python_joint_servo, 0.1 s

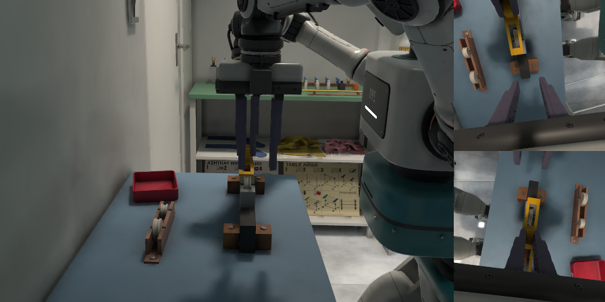R joints 120 31 -99 108 124 -67 -20, 384 2 919, -2 39 -92, 100 5 0, 14. L joints 144 35 -118 112 -48 83 -24, 360 145 943, 0 0 -100, -100 -5 0, 40. Torso joints 196. Camera 354 884 1188, 7 -95 -29, -100 -8 1
right.servo_j([2.090, 0.541, -1.731, 1.883, 2.159, -1.167, -0.350])
right.gripper.move(0.014)
left.servo_j([2.511, 0.613, -2.063, 1.963, -0.840, 1.441, -0.418])
left.gripper.move(0.040)
torso.move(0.196)

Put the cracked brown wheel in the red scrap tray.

right.servo_j([2.104, 0.580, -1.741, 1.822, 2.198, -1.221, -0.442])
right.gripper.move(0.000)
left.servo_j([2.503, 0.588, -2.057, 1.950, -0.834, 1.434, -0.410])
